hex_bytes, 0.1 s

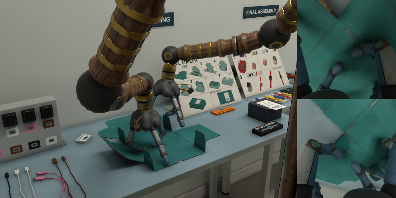R 46 518 1199, -15 99 -9, -85 -17 -49, 34, tips 0 -24 159, 146 0 158, 0 30 163, -146 0 157. L -28 587 1031, 1 100 -2, -87 0 -50, 41, tips 0 30 163, 146 0 158, 0 -30 163, -146 0 157. Base. Camera 590, -1 34 94, 100 4 0

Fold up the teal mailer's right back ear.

80588686B774803803CEE8007E7817800800800800800800800800800800800800800800800BF2800800800800800800800800800800800800800800800
